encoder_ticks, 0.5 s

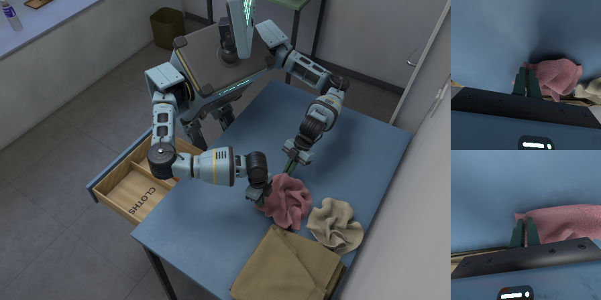R joints 125 36 -92 94 -94 83 -144, 583 -173 834, 13 4 -99, -37 93 -1, 7. L joints 110 25 -74 96 85 -71 -14, 541 -11 846, 8 -50 -86, 99 14 1, 5. Torso joints 307. Base. Camera 1080 -635 1962, -53 34 -77, 56 83 -3
3466,2463,1005,3118,976,2990,413,7,3295,2328,1204,3142,3014,1235,1888,5,307,0,0,2048

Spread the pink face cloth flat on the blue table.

3472,2464,1010,3120,981,2998,413,8,3300,2347,1213,3165,3025,1224,1892,0,307,0,0,2048
